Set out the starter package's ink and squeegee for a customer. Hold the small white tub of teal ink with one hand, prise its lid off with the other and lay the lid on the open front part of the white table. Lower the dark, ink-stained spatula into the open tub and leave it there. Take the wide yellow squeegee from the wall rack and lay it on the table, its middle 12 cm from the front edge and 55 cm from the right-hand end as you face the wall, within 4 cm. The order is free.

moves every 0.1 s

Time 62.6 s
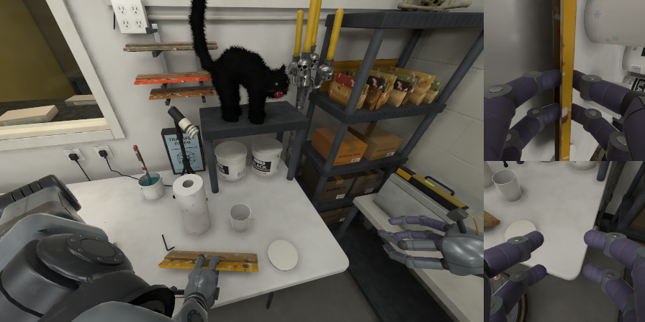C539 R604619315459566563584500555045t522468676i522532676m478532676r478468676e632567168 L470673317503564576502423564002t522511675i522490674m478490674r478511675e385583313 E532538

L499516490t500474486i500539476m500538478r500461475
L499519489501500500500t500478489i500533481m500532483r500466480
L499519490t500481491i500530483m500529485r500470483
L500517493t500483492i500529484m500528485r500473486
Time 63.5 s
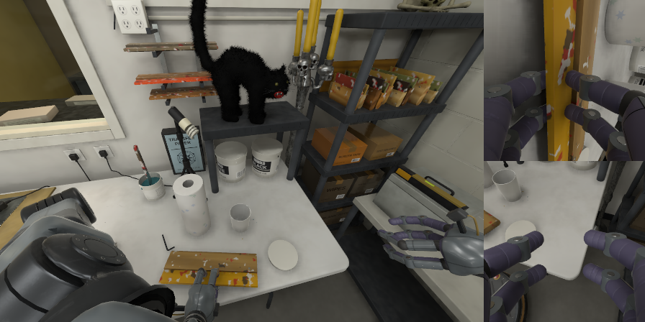C539 R604619316459566563584500555045t522468676i522532676m478532676r478468676e632567168 L469683311503562578502422562004t522509674i522486677m478486678r478509673e390593314 E532538

L500502501t500493497i500521489m500520490r500486494
L500501501t500498499i500507497m500507497r500495498
L499499501t500501500i500499500m500499500r500501500
Lt500503501i500499500m500499500r500503501
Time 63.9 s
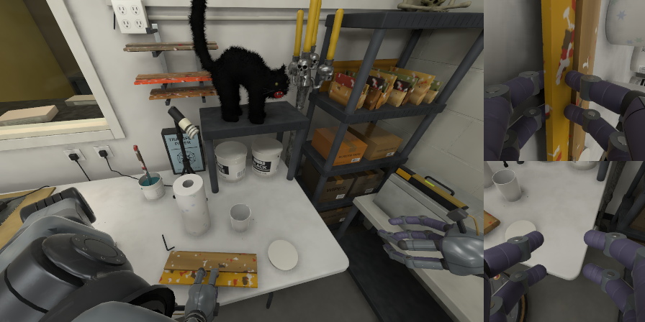C539 R604619316459566563584500555045t522468676i522532676m478532676r478468676e632567168 L469684311503563578502422563007t522509674i522483678m478483678r478509673e389593313 E532538

Lt500504501i500498500m500498500r500504501
L500499500t500505500i500498499m500497499r500505500
L500499500499500500500t500506501i500497498m500496498r500506501
Lt500505501r500506501
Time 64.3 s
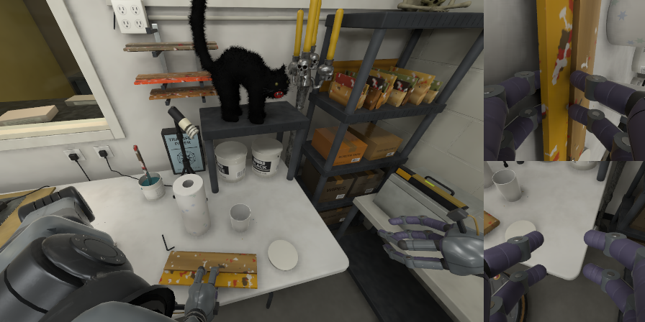C539 R604619316459566563584500555045t522468676i522532676m478532676r478468676e632567168 L469684312503564577502423564018t522516675i522478677m478478677r478515674e389592313 E532538

Lt500504502i500500498m500499498r500504502
Lm500501498r500503502
L500499498i500503498m500503498r500502501
L500499493t500501500
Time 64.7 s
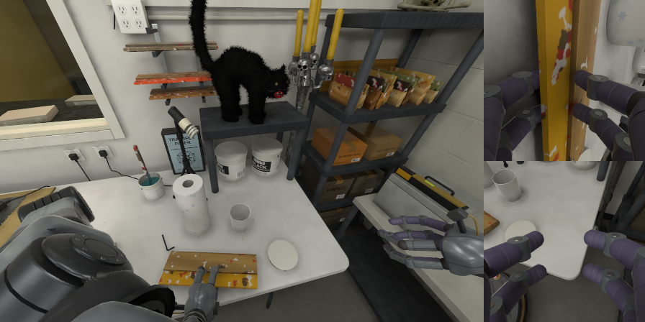C539 R604619316459566563584500555045t522468676i522532676m478532676r478468676e632567168 L469683311503564577502423564021t522519676i522478676m478478675r478519676e389592313 E532538

L500498486i500504499m500504499
L499494479501500500500
L498487476502500500500
L495472482505500500500i500503500m500503500
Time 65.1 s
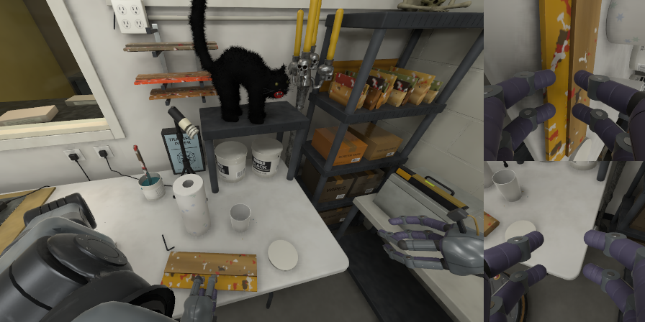C539 R604619316459566563584500555045t522468676i522532676m478532676r478468676e632567168 L469679302503562578502422562019t522520676i522481675m478481675r478519676e390596312 E532538

L489458491508499500500i500501500m500501500e487493490
L481454495508499500500i500499501m500499501e478480486
L475456496508500500500e478472489
L476463497507500500500
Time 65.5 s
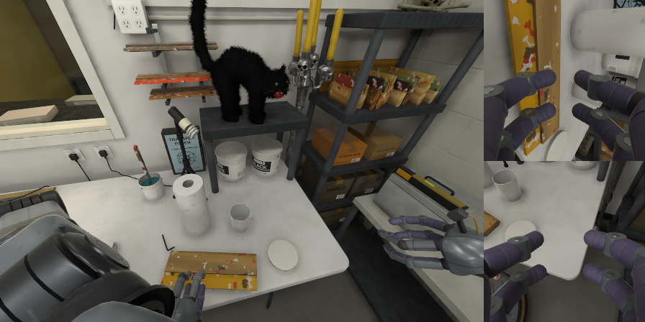C539 R604619316459566563584500555045t522468676i522532676m478532676r478468676e632567168 L460659300503553584502415553019t522520676i522481676m478481676r478519676e382588307 E532538

L481472497506500500500
L490485499
hold
hold
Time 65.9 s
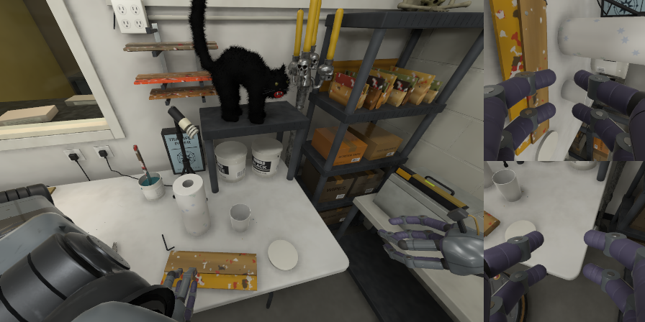C539 R604619316459566563584500555045t522468676i522532676m478532676r478468676e632567168 L456653299503550586502414550020t522520676i522481676m478481676r478519676e379581306 E532538

hold
hold
hold
hold
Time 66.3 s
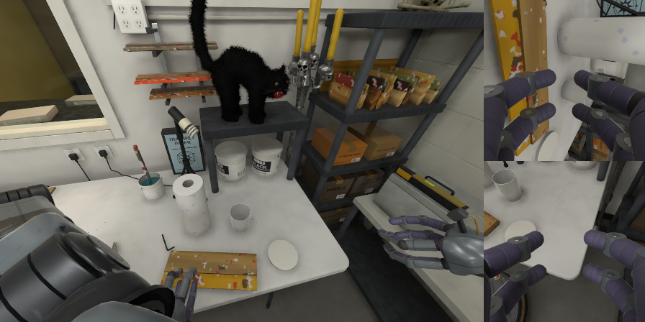C539 R604619316459566563584500555045t522468676i522532676m478532676r478468676e632567168 L456653299503550587502413550020t522520676i522481676m478481676r478519676e379582306 E532538

hold
hold
hold
hold
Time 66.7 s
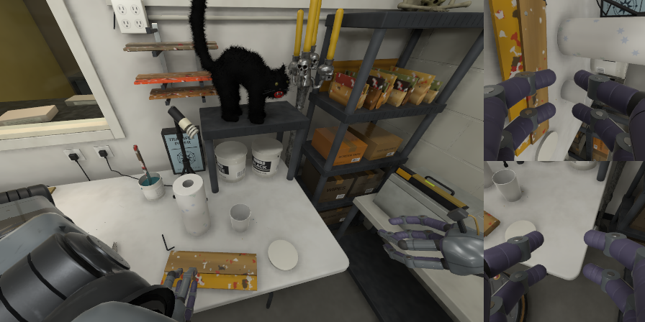C539 R604619316459566563584500555045t522468676i522532676m478532676r478468676e632567168 L456653299503550587502413550020t522520676i522481676m478481676r478519676e379582306 E532538

done
